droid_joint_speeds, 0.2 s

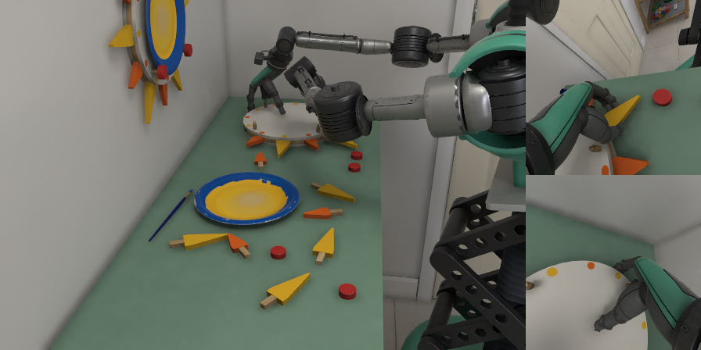R joints 84 19 -61 44 48 -73 33, 724 -207 33, -20 3 -98, 96 -21 -20, 96, tips 16 -12 123, 24 106 124, 7 106 125, -10 40 66, -21 39 60. L joints 85 2 -82 59 111 -76 -75, 470 -140 20, -3 -3 -100, 60 80 -5, 29, tips 16 -24 124, 23 -68 125, 6 -69 125, -10 -40 60, -21 -40 54. Torso joints 190. Base. Camera 18 1131 603, 42 -78 -46, -89 -46 -3

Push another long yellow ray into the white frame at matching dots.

[0.00, 0.00, 0.00, 0.00, 0.00, 0.00, 0.00, 0.00, 0.000, 0.000, 0.000, 0.000, 0.000, 0.000, 0.000, 0.000, 0.000, 0.000, 0.000, 0.000, 0.000, 0.000, 0.000, 0.00, 0.00, 0.00, 0.00, 0.00, 0.00, 0.00, 0.85, 0.000, 0.000, 0.000, 0.000, 0.000, 0.000, 0.000, 0.000, 0.000, 0.000, -0.002, -0.006, -0.001, -0.003, -0.005, 0.000, 0.000, 0.000, 0.00]
